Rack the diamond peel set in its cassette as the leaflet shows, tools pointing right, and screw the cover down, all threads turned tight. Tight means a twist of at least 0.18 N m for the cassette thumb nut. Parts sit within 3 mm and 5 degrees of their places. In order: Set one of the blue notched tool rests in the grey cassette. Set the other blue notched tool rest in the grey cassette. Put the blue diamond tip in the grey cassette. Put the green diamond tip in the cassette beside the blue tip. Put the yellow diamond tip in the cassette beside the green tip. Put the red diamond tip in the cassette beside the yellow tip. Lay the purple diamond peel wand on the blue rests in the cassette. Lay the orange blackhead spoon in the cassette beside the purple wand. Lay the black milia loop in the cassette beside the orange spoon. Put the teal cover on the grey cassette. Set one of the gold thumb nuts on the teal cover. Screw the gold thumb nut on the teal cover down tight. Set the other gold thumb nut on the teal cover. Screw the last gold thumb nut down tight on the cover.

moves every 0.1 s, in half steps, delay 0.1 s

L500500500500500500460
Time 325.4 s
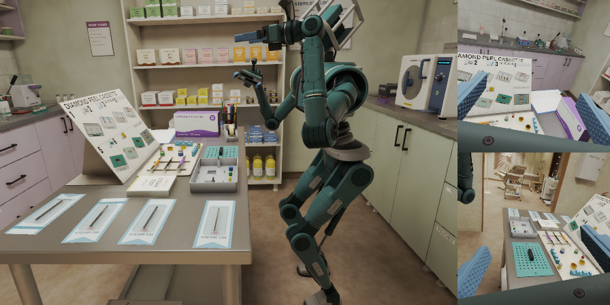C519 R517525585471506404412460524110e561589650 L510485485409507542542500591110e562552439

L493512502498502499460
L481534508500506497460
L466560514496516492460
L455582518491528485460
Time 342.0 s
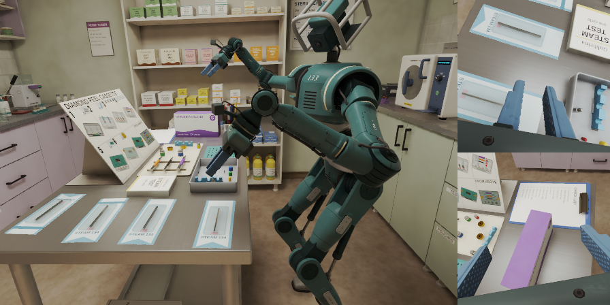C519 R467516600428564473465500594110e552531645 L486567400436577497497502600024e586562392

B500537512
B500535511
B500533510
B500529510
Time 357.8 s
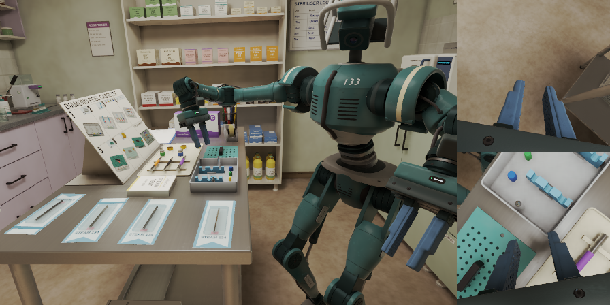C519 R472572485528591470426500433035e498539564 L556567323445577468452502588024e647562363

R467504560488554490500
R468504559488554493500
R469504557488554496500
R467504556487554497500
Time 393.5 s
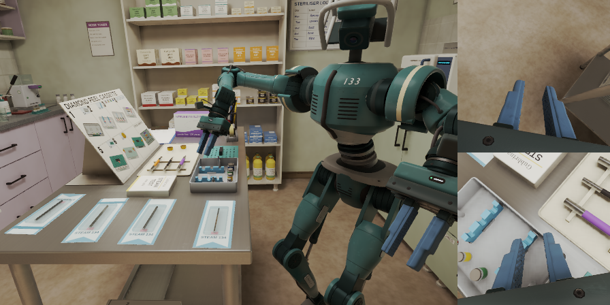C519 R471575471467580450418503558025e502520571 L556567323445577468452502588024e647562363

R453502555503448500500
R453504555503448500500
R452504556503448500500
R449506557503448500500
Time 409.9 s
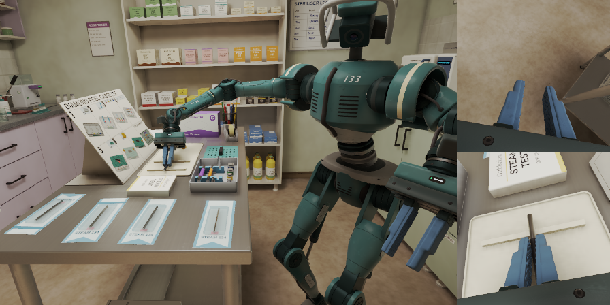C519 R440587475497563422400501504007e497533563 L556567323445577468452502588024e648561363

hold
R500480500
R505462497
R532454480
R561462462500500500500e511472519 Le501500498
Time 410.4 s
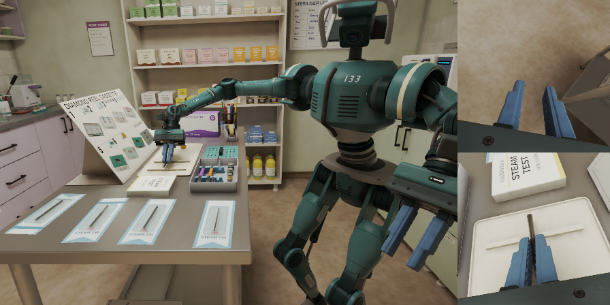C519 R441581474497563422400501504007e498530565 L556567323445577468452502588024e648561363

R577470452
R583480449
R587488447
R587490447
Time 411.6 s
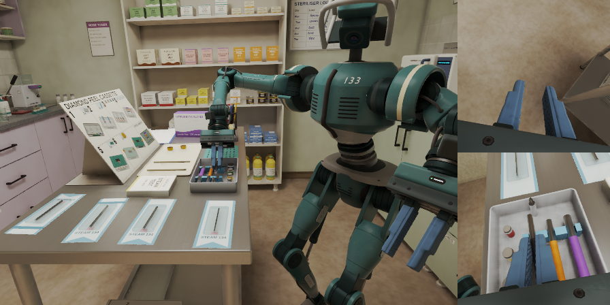C519 R487580446498563422400501504007e495521559 L556567323445577468452502588024e648561363

hold
hold
hold
hold
R497504500
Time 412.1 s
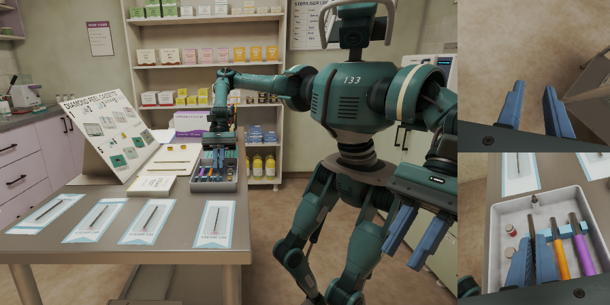C519 R487580446498563422400501504007e495521559 L556567323445577468452502588024e648561363

R497508500502502501500
R500512500
R502514501
R499514502
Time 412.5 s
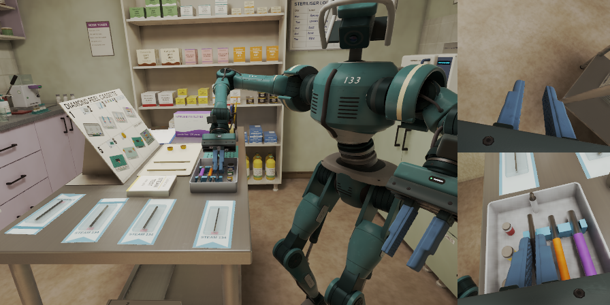C519 R487583446497563423400500505007e495521558 L556567323445577468452502588024e648561363

R500512500
R500510500
R500510500
hold
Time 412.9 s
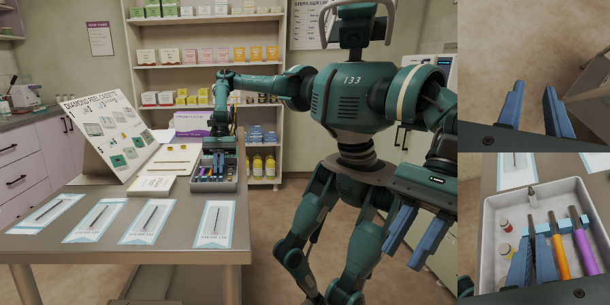C519 R487585446497563423400500505007e495522558 L556567323445577468452502588024e648561363

hold
hold
R500500500500500500510
R500500500500500500505
hold
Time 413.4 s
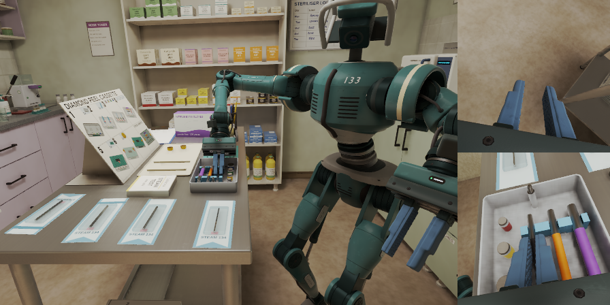C519 R487585446497563423400501505013e495522558 L556567323445577468452502588024e648561363

hold
hold
hold
R499480504
R500458513
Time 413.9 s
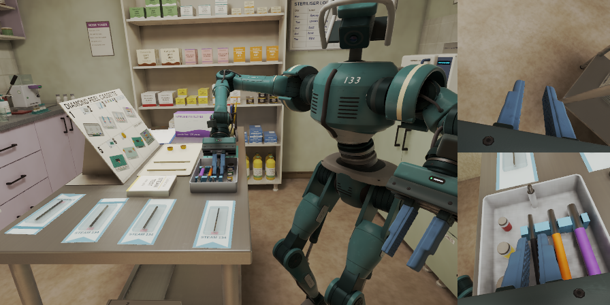C519 R487584446497563423400501505012e495522558 L556567323445577468452502588024e648561363

R501444534
R502442555503500500500
R501454578
R503474592503500500500
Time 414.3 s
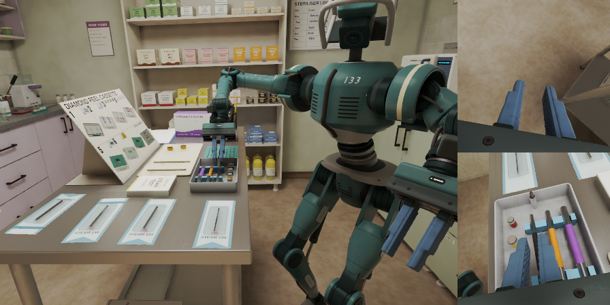C519 R487572458496564423400500505012e503521572 L556567323445577468452502588024e648561363

R502490599503500500500
R502498602504500498500
R502504602504500498500
R502508599504498501500
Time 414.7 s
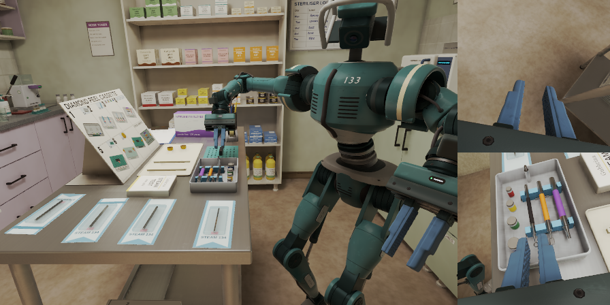C519 R488571479496566425400500506012e519529589 L556567323445577468452502588024e648561363

R501514601504498501500e587546552
R499514602504500498500e589548546
R501514601504500498500e583542534
R499516602506500499500e579534526
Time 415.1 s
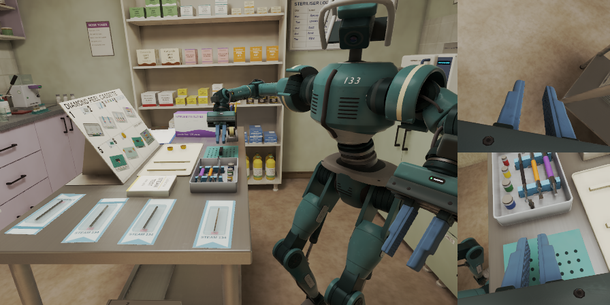C519 R488574501496568426400500505012e538539599 L556567323445577468452502588024e648561363

R499520600e573530518
R499522597504500498500e567528513
R499524574e546520507
R499524548503500500500
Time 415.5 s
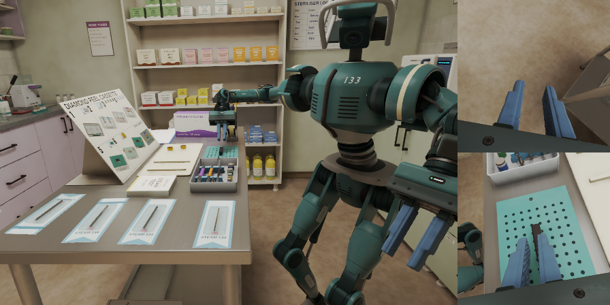C519 R488578520496569428400500505012e552545602 L556567323445577468452502588024e648561363

R498516524
R498506509
hold
hold
R498508490500500500523
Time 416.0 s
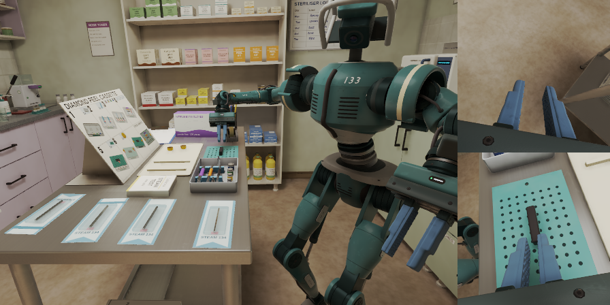C519 R488580524496570428400500505012e553545602 L556567323445577468452502588024e648561363

R498516480
R499518476502498501500
R499518476
R500518474
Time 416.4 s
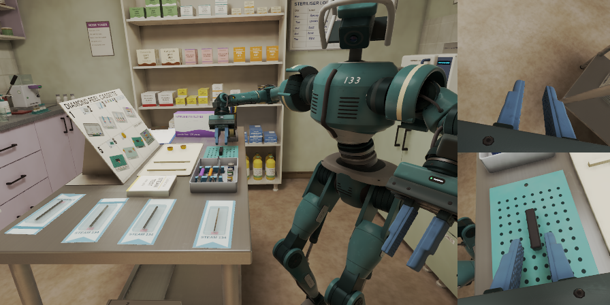C519 R487583520497570429400499504035e550544602 L556567323445577468452502588024e648561363

R499518473
R499518476
R499516479
R500510487
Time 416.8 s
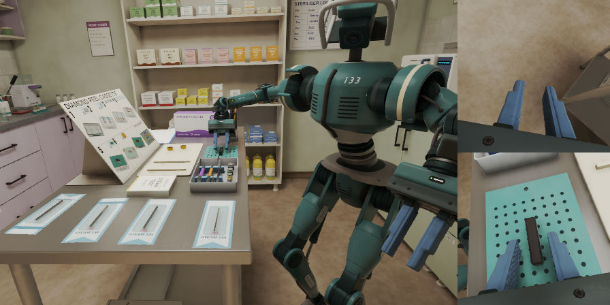C519 R487587514497570429400500504035e546542601 L556567323445577468452502588024e648561363

hold
hold
hold
R500498500500500500465
hold
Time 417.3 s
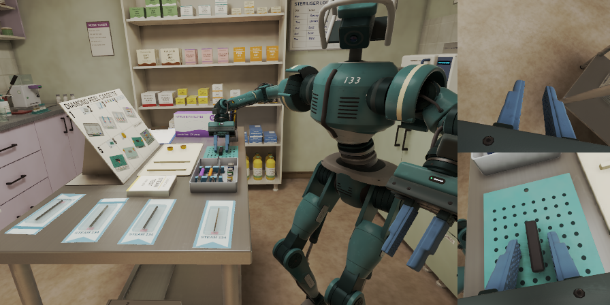C519 R487588513497570429400500504035e545542601 L556567323445577468452502588024e648561363

R500500500
hold
hold
hold
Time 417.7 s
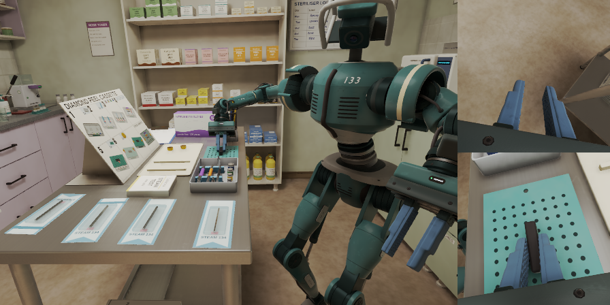C519 R487587513497570429400499504014e545542601 L556567323445577468452502588024e648561363

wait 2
R498480499e504508501
R498458496
R499436476
R498426452
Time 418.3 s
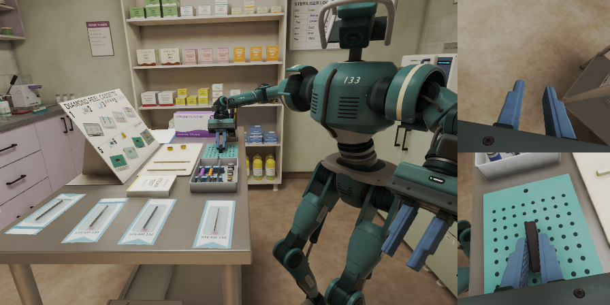C519 R487582512497570429400500504014e544542601 L556567323445577468452502588024e648561363

R497434428
R496452412
R498466403499502502500
R498472401
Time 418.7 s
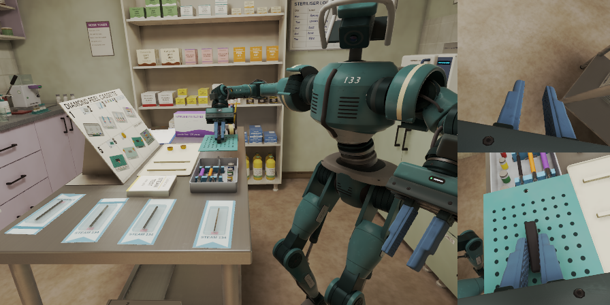C519 R486570496497570429400500504014e529534595 L556567323445577468452502587024e648561363

R498480398
R495486398
R496490397e419448422
R495496398
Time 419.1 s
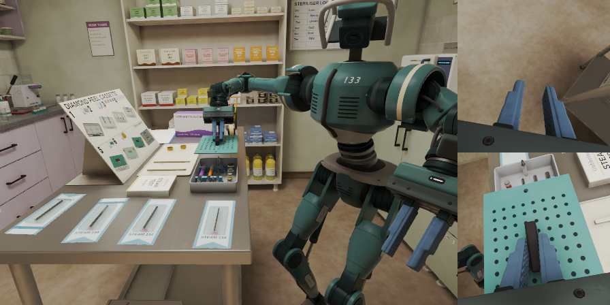C519 R486566474497570429400500504014e511524582 L556567323445577468452502587024e648561363

R494508403499502502500
R496524409
R498536436
R498540468
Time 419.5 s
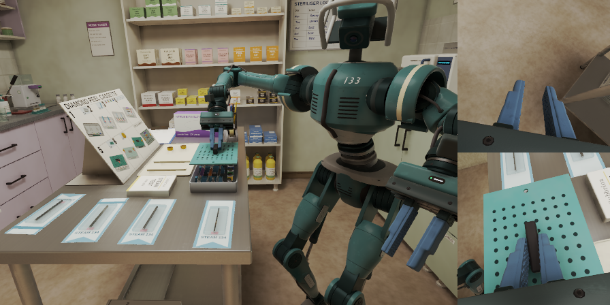C519 R486569453497570429400500505014e499517565 L556567323445577468452502587024e648561363

R499526489
R498508499
hold
R499500502
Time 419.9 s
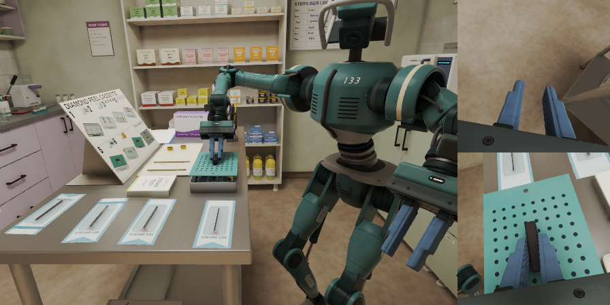C519 R485574451496570429400500505014e498518563 L556567323445577468452502588024e648561363

hold
R500500500
R500502500
R500506500
R500510500500498500500
R500508500
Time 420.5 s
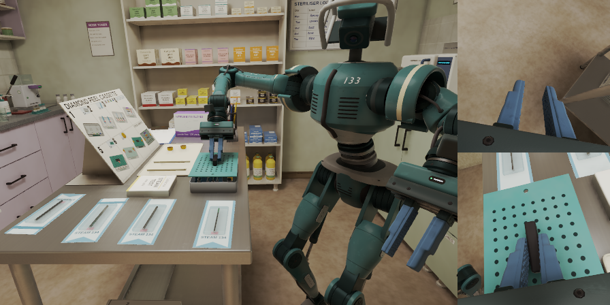C519 R485575451496570429400500505014e497518562 L556567323445577468452502588024e648561363

R500506500
R500508500
R500508500
hold
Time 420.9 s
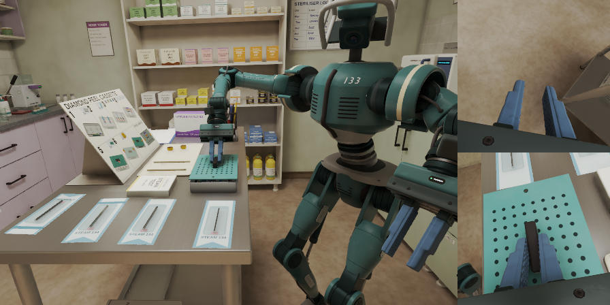C519 R485577451497570429400500505014e497519562 L556567323445577468452502588024e648561363

hold
hold
R500500500
R500506500
R500510500
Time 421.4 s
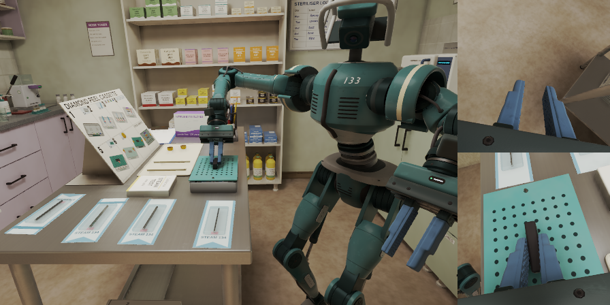C519 R485578451497570429400500505014e497519562 L556567323445577468452502588024e648561363

R502512501
R502510501
R500500500
hold
hold
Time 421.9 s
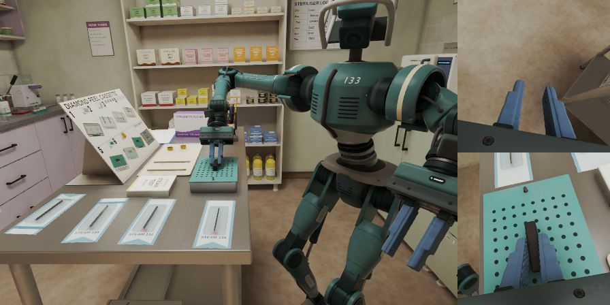C519 R485578451497570428400500505014e497520562 L556567323445577468452502588024e648561363

hold
hold
hold
R502500501500500500514
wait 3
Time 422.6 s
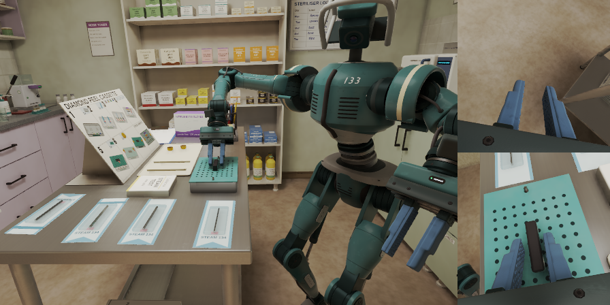C519 R486578451497570428400500505028e497520562 L556567323445577468452502588024e648561363

hold
hold
R499480507502500501513
R495462516
R477460541507494501500
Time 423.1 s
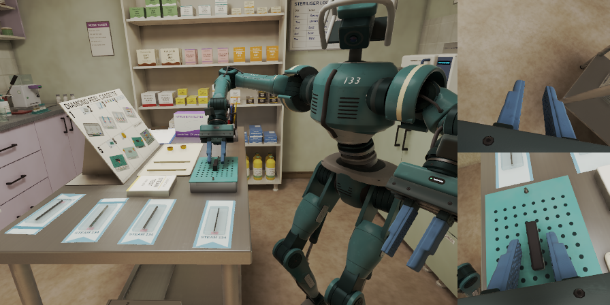C519 R485574452496570429400499505040e498519564 L556567323445577468452502588024e648561363

R458468564516484500500
R446480580521478499500
R442490584526472500500
R441496586527470501500
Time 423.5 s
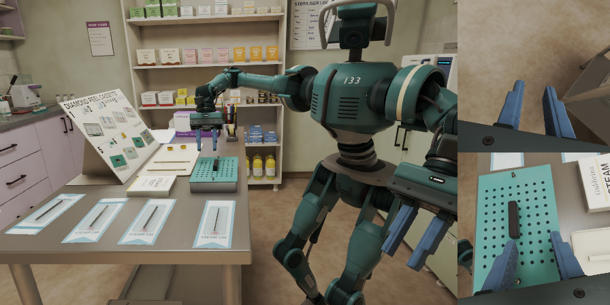C519 R475569468506579440401499489041e502520570 L556567323445577468452502588024e648561363

R438498586527470504500e496490492
R435500589528470507500e494486488
R435500589529470508500
R435502589528470510500
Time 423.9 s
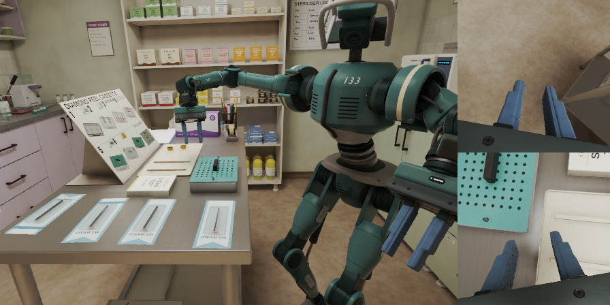C519 R462569487514590458405499467041e501518568 L556567323445577468452502588024e648561363

R434502588527470511500
R434504588528470513500
R433504590527470514500
R431506591526470516500e493488484
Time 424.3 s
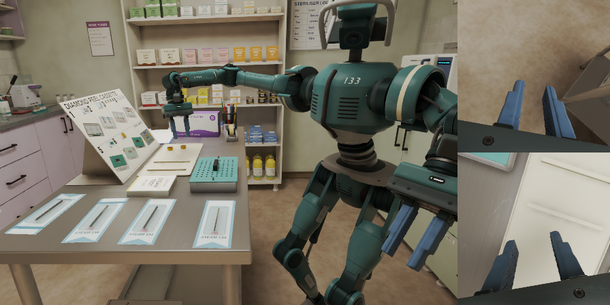C519 R448569506512597478415499447041e499517565 L556567323445577468452502588024e648561363

R433508592526470516500
R434510591525470517500
R438516586522472518500
R450520568516482513500
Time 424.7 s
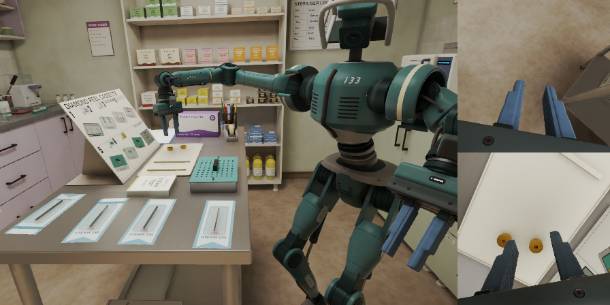C519 R434572524503600496429499430041e498517563 L556567323445577468452502588024e648561363

R468524546508492506500
R483516525
R494506508
hold
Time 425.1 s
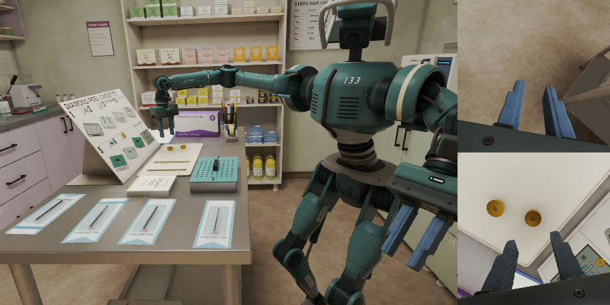C519 R430575531500600499431499427041e498518563 L556567323445577468452502588024e648561363

hold
R503516497
R506534492
R508548491
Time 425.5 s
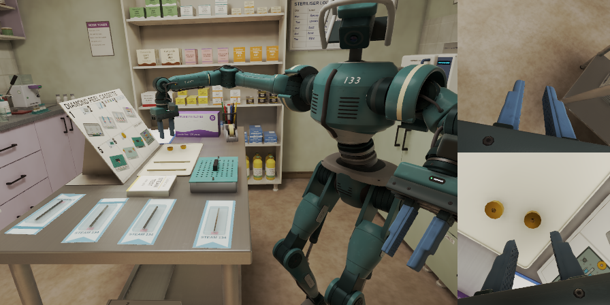C519 R430578530500600499431499427041e498519563 L556567323445577468452502588024e648561363

R509554489
R509548492
R508538493498498499500
R503522497
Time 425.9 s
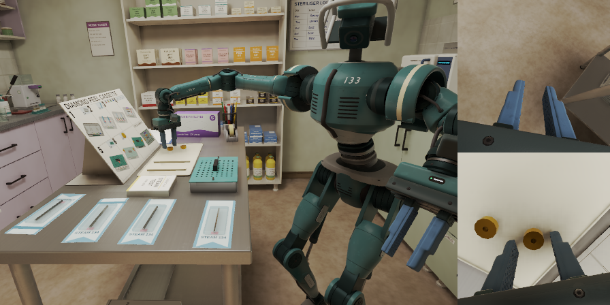C519 R432589528500600499431500427041e497522563 L556567323445577468452502588024e648561363

hold
hold
hold
R500500500500500500460
hold
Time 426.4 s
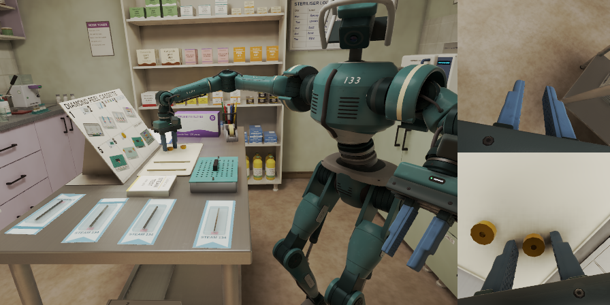C519 R432590528501600499432499427039e497523563 L556567323445577468452502588024e648561363

hold
hold
hold
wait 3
R500480500e504484501
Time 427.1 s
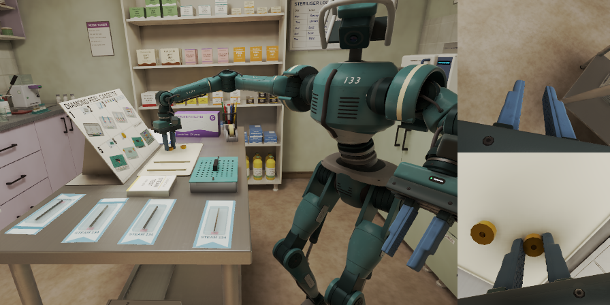C519 R432590528501600499432499427023e497523563 L556567323445577468452502588024e648561363

R504460495500496500500e506482505
R526450475500478500500e510482513
R551454453500460500500e513480519
R562460439500444500500e511482514
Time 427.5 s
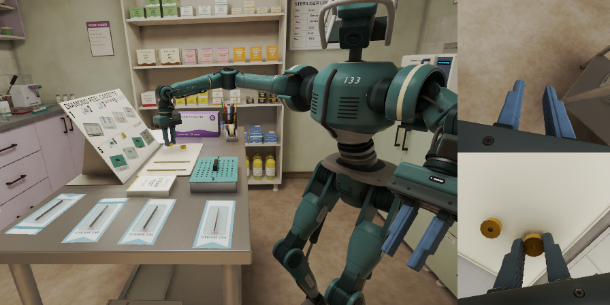C519 R436582524500600499440499420023e499518565 L556567323445577468452502588024e648561363

R567466433500434500500e507488508
R570472433501432498500
R570474433500432497500
R569474430500430497500
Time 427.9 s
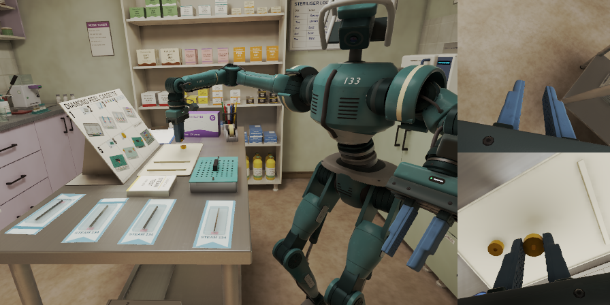C519 R450574511500600499483499401023e500516567 L556567323445577468452502588024e648561363

R571476429498430499500
R571478431500432500500
R570480433500432500500
R569482430501430498500e488478467
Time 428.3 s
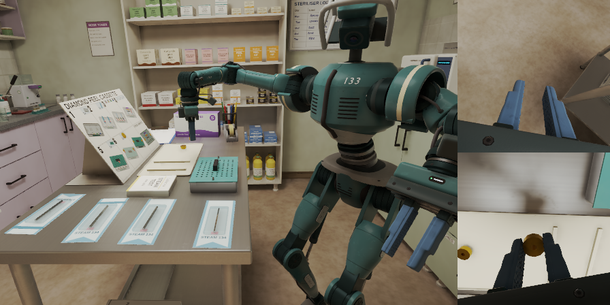C519 R465569496499600499535500406023e499514563 L556567323445577468452502588024e648561363

R569486430501432498500e487474462
R570490433500434500500
R568498435498438499500
R552512449498460499500
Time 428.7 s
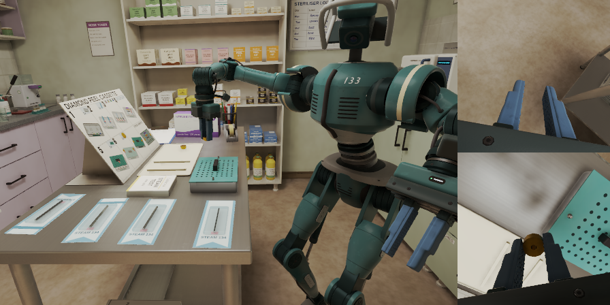C519 R481567481499600500576500435023e496510554 L556567323445577468452502587024e648561363

R534522468500482500500
R517516485500494500500
hold
hold
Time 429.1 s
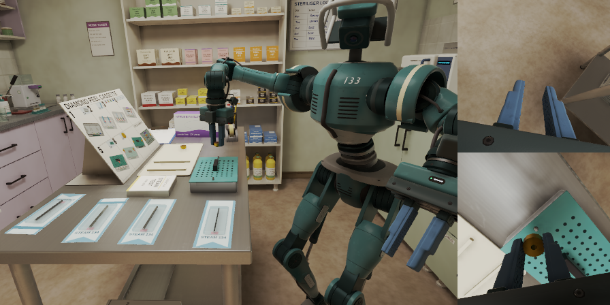C519 R487570475499600499584500446023e494510550 L556567323445577468452502588024e648561363

hold
R501516498500500497500
R503532497498500496500
R501536498
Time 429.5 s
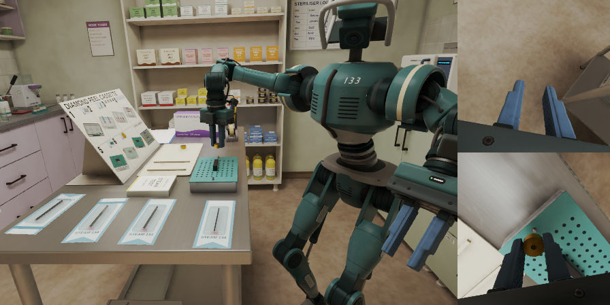C519 R487573475501600499584498446023e494512550 L556567323445577468452502588024e648561363

R502528501
R502520501
R500512500
R500508500
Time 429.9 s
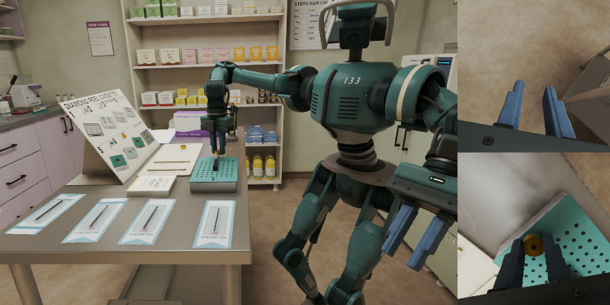C519 R487578475501600498584498446023e493514550 L556567323445577468452502588024e648561363

R500508500
R500506500
R499504502
hold
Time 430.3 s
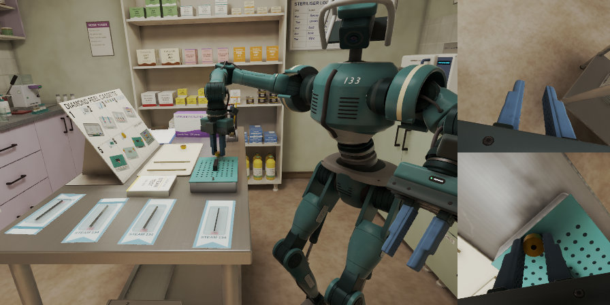C519 R487579475501600498584498446023e493514550 L556567323445577468452502588024e648561363

hold
hold
R500500500500516500504e501492498
R500500500500538500500
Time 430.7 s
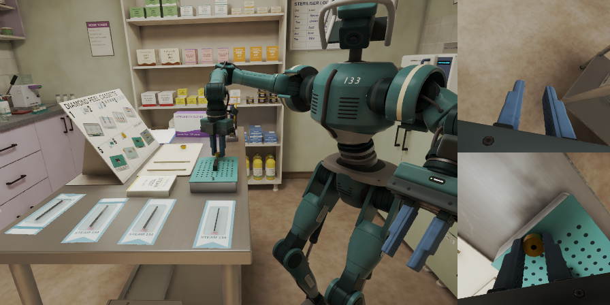C519 R487579475501600498582498442023e493514550 L556567323445577468452502588024e648561363

R502498501500570500500
R502498501501596498500
R499500502501608498500e503486497
R499500502501610498500
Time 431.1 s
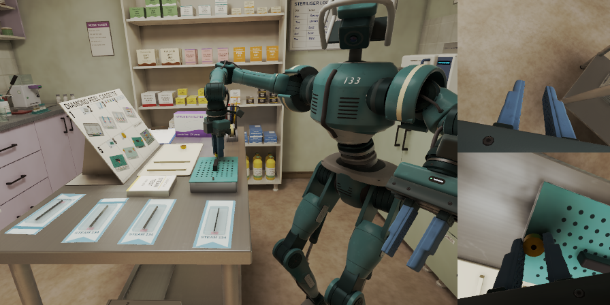C519 R487579475502600498531498405023e493512549 L556567323445577468452502588024e648561363

R502498501502610501500
R500500503502612501500
R500500503500610500500e503490500
R500500503501610498500
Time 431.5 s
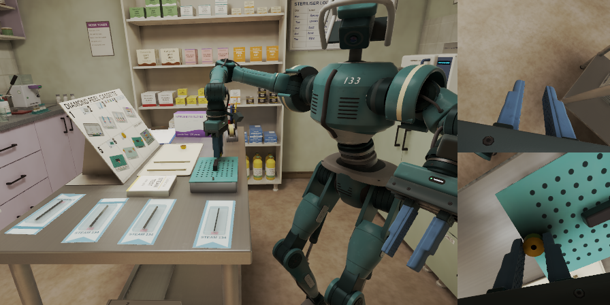C519 R487579475501600498452499412023e494511549 L556567323445577468452502588024e648561363

R500500503501612498500
R500500503503612500500e503488497
R500500503502610501500
R500500503502610501500
